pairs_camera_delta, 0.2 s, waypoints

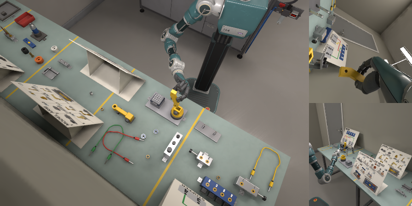R 107 -24 959, -53 77 -35, 77 27 -59, 19, tips 15 30 124, 23 63 125, 6 63 124, -10 43 56, -22 42 51. Base. Camera 1076, 0 -45 -89

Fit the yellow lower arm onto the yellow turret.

position x=+25 y=-2 z=+56 rotation rx=-2.3 ry=+0.5 rz=+1.6 grip=-15 thumb thumb_x=+1 thumb_y=+14 thumb_z=-4 index index_x=+0 index_y=-8 index_z=-2 middle middle_x=-1 middle_y=-7 middle_z=-3 ring ring_x=+0 ring_y=+0 ring_z=+0 little little_x=+1 little_y=-1 little_z=+1 | base forward=+0 left=+0 turn_left=+0.0
